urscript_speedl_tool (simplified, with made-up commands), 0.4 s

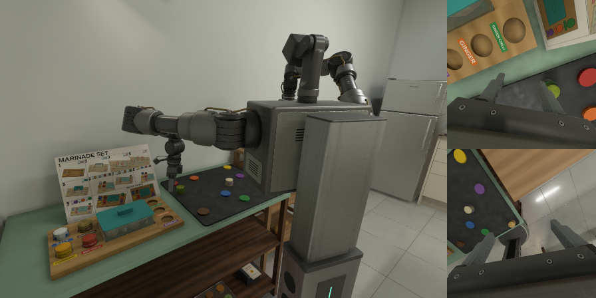R 377 223 1310, 0 100 0, 95 0 31, 110. L -249 526 1030, -11 99 -1, -6 0 100, 66. Base. Camera 1402, 1 30 95, 100 -3 0

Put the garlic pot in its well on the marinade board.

right: speedl(in_tool([0.000, 0.000, 0.000, 0.00, 0.00, 0.00]), a=5)
right: rq_move(0)
left: speedl(in_tool([-0.204, 0.125, -0.009, 0.00, -0.05, 0.00]), a=5)
left: rq_move(103)
set_base([0.000, 0.000, 0.000])
